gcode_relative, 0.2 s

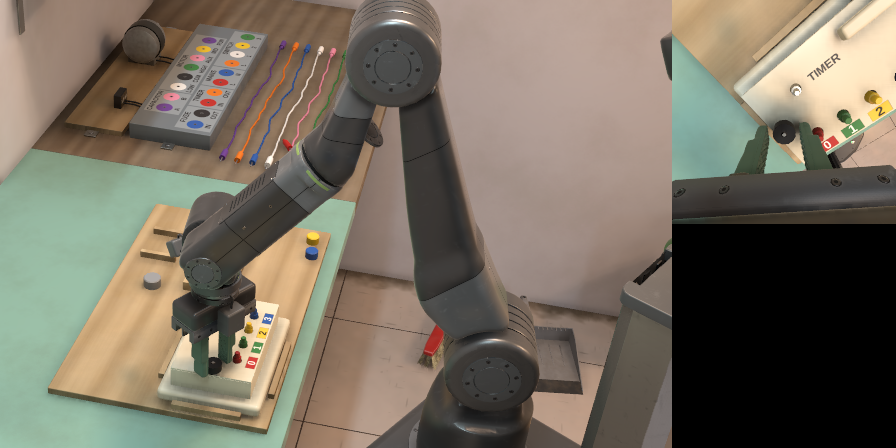R 393 160 83, 0 0 -100, -7 -100 0, 33. Base. Camera -423 990 1107, 50 -66 -56, -76 -64 8

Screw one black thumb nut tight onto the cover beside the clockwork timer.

G91 G1 X0.0 Y0.0 Z0.0 A0.0 B0.0 C0.1 S33.2
